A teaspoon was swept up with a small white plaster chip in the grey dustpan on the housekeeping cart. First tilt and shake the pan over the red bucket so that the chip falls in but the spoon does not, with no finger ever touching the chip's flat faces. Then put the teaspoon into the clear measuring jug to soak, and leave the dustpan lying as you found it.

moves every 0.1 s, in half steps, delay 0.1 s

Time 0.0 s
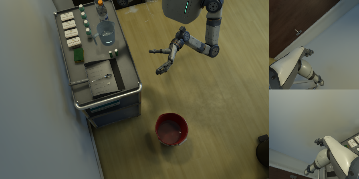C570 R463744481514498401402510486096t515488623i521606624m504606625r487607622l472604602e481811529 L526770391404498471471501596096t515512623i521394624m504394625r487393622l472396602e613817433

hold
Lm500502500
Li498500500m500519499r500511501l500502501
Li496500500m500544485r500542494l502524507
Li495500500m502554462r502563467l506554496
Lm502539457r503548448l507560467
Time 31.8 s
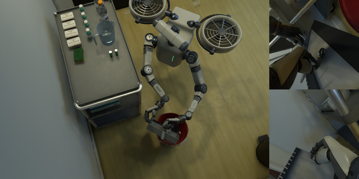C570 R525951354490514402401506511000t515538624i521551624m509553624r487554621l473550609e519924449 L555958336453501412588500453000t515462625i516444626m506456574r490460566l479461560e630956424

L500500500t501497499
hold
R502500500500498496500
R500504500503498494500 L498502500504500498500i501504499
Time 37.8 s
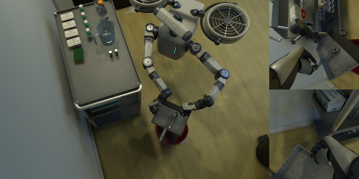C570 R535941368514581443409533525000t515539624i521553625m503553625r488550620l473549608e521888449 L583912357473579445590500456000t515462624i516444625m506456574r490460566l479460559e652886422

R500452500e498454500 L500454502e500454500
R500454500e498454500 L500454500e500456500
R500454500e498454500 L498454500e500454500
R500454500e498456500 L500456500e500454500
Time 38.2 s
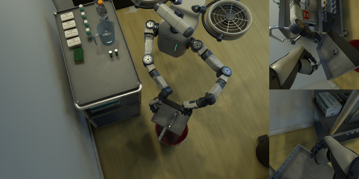C570 R535931368514581443409533525000t515539624i521553625m502553624r488550620l473549608e521878449 L583902357473579445590500456000t515462624i516444625m506456574r490460566l479460559e652876422

R500452500e498454500 L500454500e500454500
R500454500e498454500 L500456500e500456500
R500456500e498456500 L500456500e500456500
R500456500e498456500 L500458500e500456500
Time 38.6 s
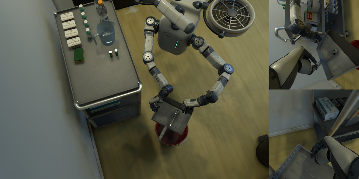C570 R535921368514581443409533525000t515539624i521553625m502553624r488550620l473549608e521868449 L583892357473579445590500456000t515462624i516444625m506456574r490460566l479460559e652866422

R500460500e498458500 L500462500e502456502
R500470500e500466500 L500472500e502462502
R500480500e498474500 L500480500e504474500
R500488500e496488498 L500488500e502488498
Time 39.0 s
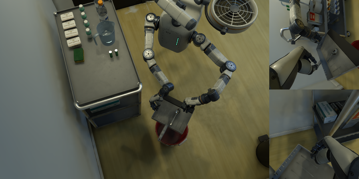C570 R535913368514581443409533525000t515539624i521553625m502553624r488550620l473549608e521860449 L583885357473579445590500456000t515462624i516444625m506456574r490460566l479460559e652858422

R500492500t502531484i499488495r501498499
hold
hold
hold
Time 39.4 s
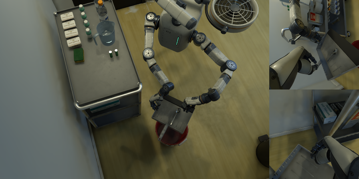C570 R535913369514581443409533525000t515539624i521553625m502553624r488550620l473549608e521860449 L583884357473579445590500456000t515462624i516444625m506456574r490460566l479460559e652858422

R500496500 L500496500
R500490500e500492500 L500490500e500494500
R500482500e500482498 L500482502e502482498
R500474500e500474500 L498476502e502472500
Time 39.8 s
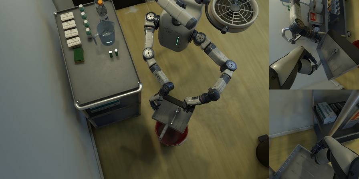C570 R535911369514581443409533525000t515539624i521553625m502553624r488551620l473549608e521858449 L583882357473579445590500456000t515462624i516444625m506456574r490460566l479460559e652856422

R500464500e498466500 L500466500e502468498
R500454500e498456500 L500458500e500456500
R500450500e498452500 L500452500e500450500
R500442500m503488494r500498499e496448498 L500444500e500450498
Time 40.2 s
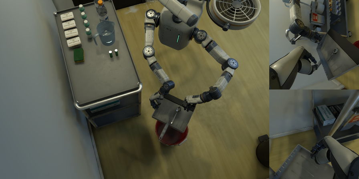C570 R535903368514581443409533525000t515539624i521553625m502553625r488551620l473549608e521849449 L583874357473579445590500456000t515462624i516444625m506456574r490460566l479460559e652847422

R500442500e496448498 L500442500e500452498
R500448500e498452500 L500450500e500454498
R500454500e498454500 L500454500e500454500
R500452500i499491496e498454500 L500454500e500456500
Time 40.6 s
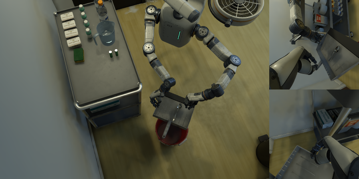C570 R535891368514581443409533525000t515539624i521552625m507554625r488553621l473549608e521838449 L583862357473579445590500456000t515462624i516444625m506456574r490460566l479460559e652836422

R500454500e498454500 L500454500e500456500
R500452500e498454500 L500454500e500454500
R500454500e498456500 L500456500e500456500
R500454500e498454500 L500454500e500456500
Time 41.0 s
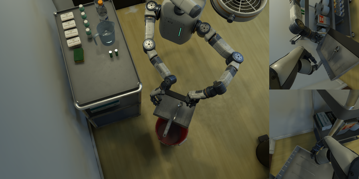C570 R535881368514581443409533525000t515539624i521552624m507554625r488553621l473549608e521828449 L583852357473579445590500456000t515462624i516444625m506456574r490460566l479460559e652826422

R500454500t504531484l501499500e498454500 L500456502e500456500
R500454500e498456500 L500456502e500456500
R500456500e498456500 L500456500e500456500
R500454500e498454500 L500454500e500454500
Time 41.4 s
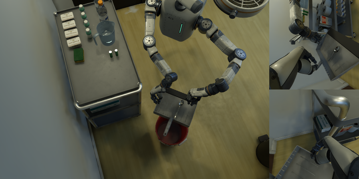C570 R535871368514581443409533525000t515539624i521552624m507554625r488553621l473549609e521818449 L583842357473579445590500456000t515462624i516444625m506456574r490460566l479460559e652817422

R500452500e498454500 L500454500e500454500
R500452500e498456500 L500454500e500454500
R500454500e498456500 L500454500e500454500
R500456502e498456500 L500456500e500456500
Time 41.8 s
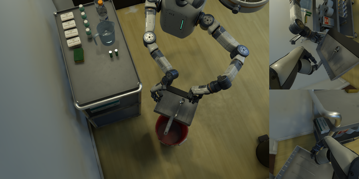C570 R535861368514581443409533525000t515539624i521552624m507554625r488553621l473549609e521809449 L583832357473579445590500456000t515462624i516444625m506456574r490460566l479460559e652806422

R500454500m498487493l502499499e498454500 L500454500e500454500
R500454500e498454500 L500456500e500454500
R500458500e500456500 L500462500e502456502
R500468500t505531484l498502501e500464500 L500472500e502462502
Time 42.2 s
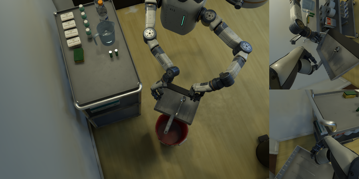C570 R535851368514581443409533525000t515539624i521553625m505554625r488552621l475548608e521799449 L583822357473579445590500456000t515462624i516444625m506456574r490460566l479460559e652796422

R500478500e498474500 L500480502e504472500
R500488500 L500488502
R500494500
hold
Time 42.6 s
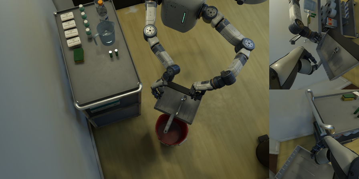C570 R535848368514581443409533525000t515539624i521553625m505554625r488552621l473550609e521795449 L583819357473579445590500456000t515462624i516444625m506456574r490460566l479460559e653793423

hold
R498484502 L510490501500498502500
R499468506500502496500 L522480502500494502500
R497450508502502496500 L536468502500488500500
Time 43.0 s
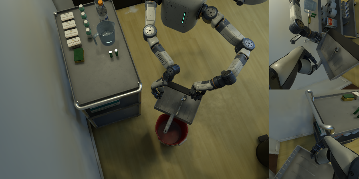C570 R534846369514581443409533525000t515539624i521553625m505554625r488552621l473550609e519794449 L584818357473579444590500457000t515462624i516444625m506456574r490460566l479460559e654792424

R495436511502504496500 L549456503500486500500
R490420515502504496500 L563446503502482500500
R482414520502506496500e470446503 L567442505502480500500e512488515
R461420529502510496500e455442509 L563446503500482500500e523482524
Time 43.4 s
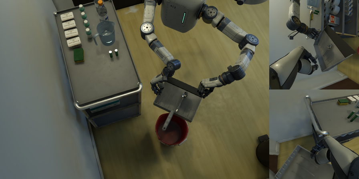C570 R533831372513582444410534528000t515539624i521553625m505553625r488552620l473550609e514785449 L596807358480579442595500468000t515462624i516444625m506456574r490460566l479460559e659789429

R438434537502514496500e434450520 L557454502500482500500e521474526
R418462541502516496500e424470525 L541464503500486500500e514482517
R406484543500518496500t506531484l500499500 L527478503500492500500e507494507
R404492543500518498500 L514490498
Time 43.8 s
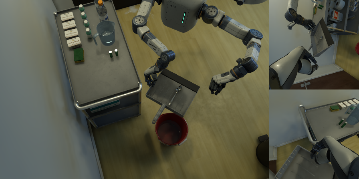C570 R518820380508582444414535538000t515539624i521553625m505553625r488552620l473550609e499778454 L607798358487579440598501480000t515462624i516444625m506456574r490460566l479460559e663785433

R402494545500518498500 L504496500
R402494545500518498500
R404494545500518498500
R404494545500518498500
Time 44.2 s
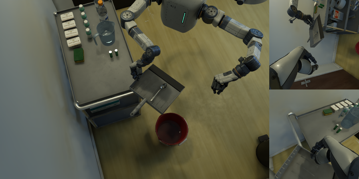C570 R496819390501583444421535550000t515539624i521553625m505553625r488552620l473549609e484777464 L608797358487579440598501480000t515462624i516444625m506456574r490460566l479460559e663785433

R405496549498520498500
R405498553498520500500e450488554
R408500555500520500500e456482555
R412500556500520498500
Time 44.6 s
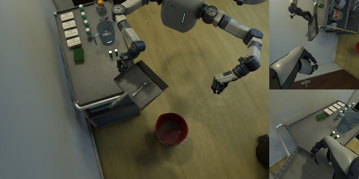C570 R475819401492582444429535561000t515539624i521553625m505553625r488552620l473549609e473775476 L608797358487579440598501480000t515462624i516444625m506456574r490460566l479460559e663785433

R414502560500522498500
R415502564498522498500
R417504568498522498500
R419506567500522498500
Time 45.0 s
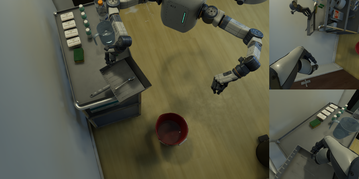C570 R455819415484582446440535571000t515539624i521553625m505553625r488552620l473549609e465777489 L608798358487579440598501480000t515462624i516444625m506456574r490460566l479460559e663785433

R421508565500522500500
R423512563498522500500
R430518558498518500500
R446534540498512500500
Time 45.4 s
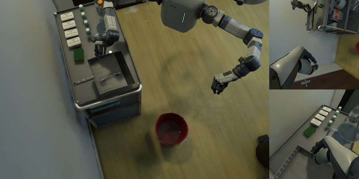C570 R438822429475582449452535580000t515539624i521553625m505553625r488552620l473549609e461779500 L608798358487579440598501480000t515462624i516444625m506456574r490460566l479460559e663785433

R466546518498506500500
R481542506498504502500
R488530501
R496514500
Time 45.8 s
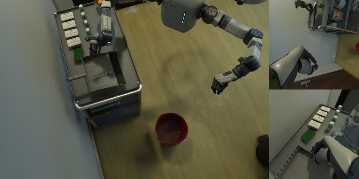C570 R431831433472582451455534583000t515539624i521553625m505553625r488552620l473549609e460783502 L608798358487579440598501480000t515462624i516444625m506456574r490460566l479460559e663785433

hold
hold
hold
R500498500496500500500
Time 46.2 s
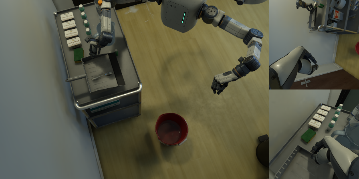C570 R431832433472582451455534583000t515539624i521553625m505553625r488552620l473549609e460783502 L608797358487579440598501480000t515462624i516444625m506456574r490460566l479460559e663785433

R500500500
R500512500
R500526500498500500500
R498542500498498502500
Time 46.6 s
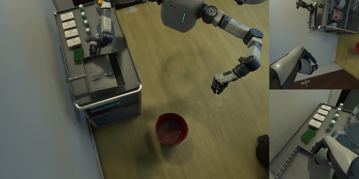C570 R430835433471582450455535582000t515539624i521553625m505553625r488552620l473549609e460784502 L608797358487579440598501480000t515462624i516444625m506456574r490460566l479460559e663785433

R498552500
R500550502498500502500
R500540500498500502500
R500532500500498500500
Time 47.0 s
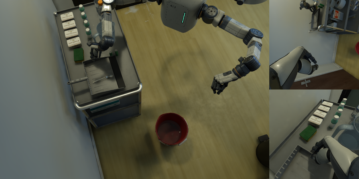C570 R430845433470581450453533582000t515539624i521553625m505553625r488552620l473549609e460788501 L608798358487579440598501480000t515462624i516444625m506456574r490460566l479460559e663785433

R500526500502500500500
R502522500502500502500
R502520500502500502500
R500512500
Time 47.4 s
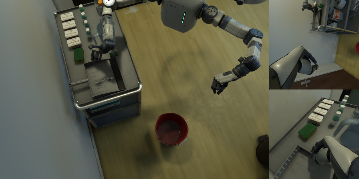C570 R430851433469582452453531583000t515539624i521553625m505553625r488552620l473549609e461790499 L608798358487579440598501480000t515462624i516444625m506456574r490460566l479460559e663785433

hold
hold
hold
R500500500500500500500t503517494i500495498m500493497r500498499
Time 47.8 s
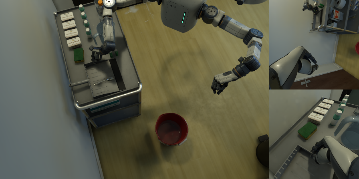C570 R430852433469582452453530583000t515539624i521553625m505553625r488552620l473549609e461791499 L608797358487579440598501480000t515462624i516444625m506456574r490460566l479460559e663785433

Rt500501500i500499500m500499500r500499500
Rt500498500i500502500m500502500r500502500l500502500
Rt500497499i500504500m500505500r500504500l500505500
Rt500491499i500512500m500509500r500513500l499513501
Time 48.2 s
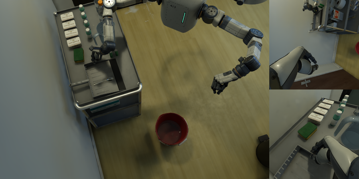C570 R430852433468582452453530583003t515536624i521554625m505554625r488553620l473551609e461791499 L608797358487579440598501480000t515462624i516444625m506456574r490460566l479460559e663785433

Rt500489500i500513500m500511500r500512501l499516500
Rt500493501i500508501r500509501l500510500
Rr500504501l501507500
hold
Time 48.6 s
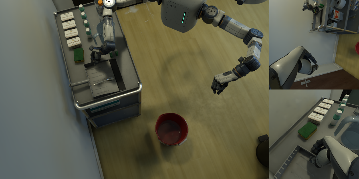C570 R430852433469582452453530583025t515527624i521567625m505566625r488566621l472566609e461791499 L608797358487579440598501480000t515462624i516444625m506456574r490460566l479460559e663785433

Rm499501501r500501500l500503500
hold
hold
R500494500
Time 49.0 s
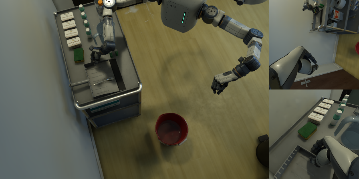C570 R430852433469582452453530583025t515527625i521566626m504567626r488567621l472569609e461791499 L608797358487579440598501480000t515462624i516444625m506456574r490460566l479460559e663785433

R500480500
R504464498502500500500
R509454491502500502500
R518450482505500506500
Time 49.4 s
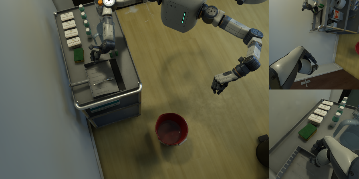C570 R431847433468582453453529583025t515527625i521566626m504567626r488567621l472570609e461788498 L608797358487579440598501480000t515462624i516444625m506456574r490460566l479460559e663785433

R529450473507500509500e510476463
R531458470507502509500
R522472477505502508500
R513484487503500506500 L500500500
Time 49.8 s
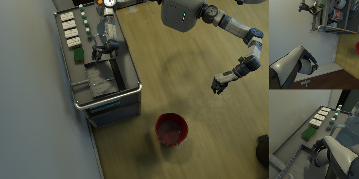C570 R436837427463582457452523585025t515527625i521566626m504567626r488567621l472570609e463784491 L608798358487579440598501480000t515462624i516444625m506456574r490460566l479460559e663784433

R506492495
hold
hold
hold
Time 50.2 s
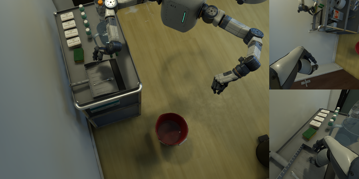C570 R437835426461582457451521585025t515527625i521566626m504567626r488567621l472570609e464784490 L608797358487579440598501480000t515462624i516444625m506456574r490460566l479460559e663784433

hold
hold
hold
hold
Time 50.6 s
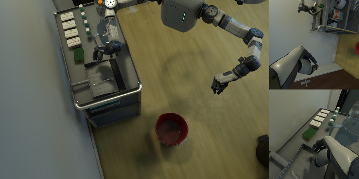C570 R437835426462582457451521585025t515527625i521566626m504567626r488567621l472570609e464784490 L608797358487579440598501480000t515462624i516444625m506456574r490460566l479460559e663784433

Rt500499500i500502500m500499499
Rt500491502i499512502m500492494r500495498l501499500
Rt500477502i497525502m501481477r501482485l503486495
Rt500469499i495531498m502480463r502472464l506473480
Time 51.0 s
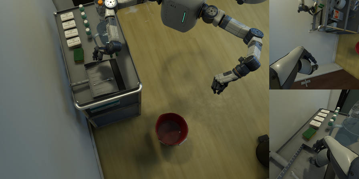C570 R437836426462582457451521585032t515521626i521575627m504561621r488563620l473568609e464784490 L608797358487579440598501480000t515462624i516444625m506456574r490460566l479460559e663784433

Rt500472496i495525495m503487463r502481455l506473462
Ri497514496m501498477r501494465l501485461
Rt500492498m500499490r500500485l501497477
Rm500500495r500501495l501501489
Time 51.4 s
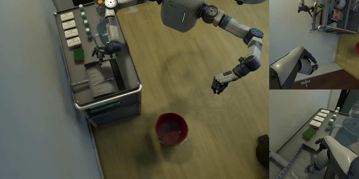C570 R437836426462582457451521585070t515490623i515605624m506544578r490539570l478538567e464784490 L608797358487579440598501480000t515462624i516444625m506456574r490460566l479460559e663784433

Rr500501497l501501496
Rt500502501i500498501m500500498l500501497
R504504496502500502500t500518502i500482502
R510510485502500504500t500517502i500483502l500500499
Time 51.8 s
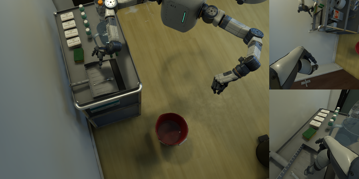C570 R437836426461582457451521585070t515489623i515604624m506544575r490540566l478539560e464784490 L608797358487579440598501480000t515462624i516444625m506456574r490460566l479460559e663784433

R517514474505502506500t500512500i500488500
R522518465507502507500t500508499i500490499
R524520461507500509500t500510500i500489500
R526522461505500511500t500512500i500488500
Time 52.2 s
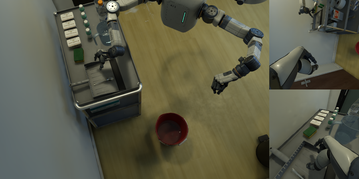C570 R441839420457582461451515586040t515508624i515583625m506544575r490540566l478539560e469786480 L608797358487579440598501480000t515462624i516444625m506456574r490460566l479460559e663784433

R526522461505500511500t500511500i500488500
R526522461507500509500t500509500i500488500
R526522459507502509500t500509500i500489500
R526520461507502509500t500510500i500495500
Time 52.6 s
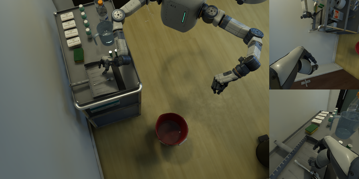C570 R446844411451580465450507586020t515521625i515568626m506544574r490540566l478539560e478790468 L608797358488579440598501480000t515462624i516444625m506456574r490460566l479460559e663784433

R524518465505500509500t500501499i500498499
R519514472503500508500t501510497i502488497m500500498r500500498l501500499
R510510483502500504500t500504500i500498500m500500499r501500500l501500500
R503504494t501509498i501493498m500500499r500500499l500500499
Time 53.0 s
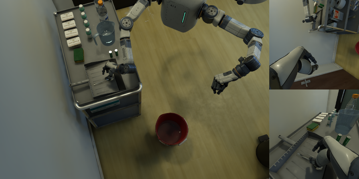C570 R450847404446578469451500587005t515531623i516558624m506544573r490540565l479539559e488794461 L608797358487579440598501480000t515462624i516444625m506456574r490460566l479460559e663784433

Rt501518494i502485494m500500497r500500497l500500498
Rt500502500i500499500m500500501r499500500l500500501
Rt499492503i498510504r500500502
R500506498r500500502
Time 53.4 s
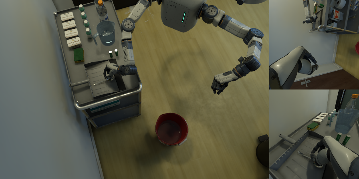C570 R451847404445578469451500587000t516538622i517554623m506543573r490540565l479539559e488794460 L608797358487579440598501480000t515462624i516444625m506456574r490460566l479460559e663784433

R498516496i499506501
R495524494500500502500
R495526494
R498524496
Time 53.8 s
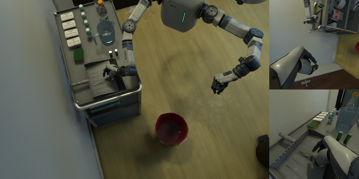C570 R450851403445577469451500587007t515531624i515562625m506544574r490540566l479539560e491797459 L608797358487579440598501480000t515462624i516444625m506456574r490460566l479460559e663784433

R500520498500498500500
R500518498
R500518498
R500514500
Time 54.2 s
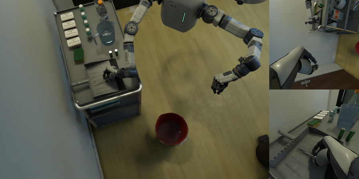C570 R450856403445577468450500587007t515531624i515562625m506544574r490540566l479539560e494800458 L608797358487579440598501480000t515462624i516444625m506456574r490460566l479460559e663784433

hold
hold
R500500500t498505500i500497500
R500494500
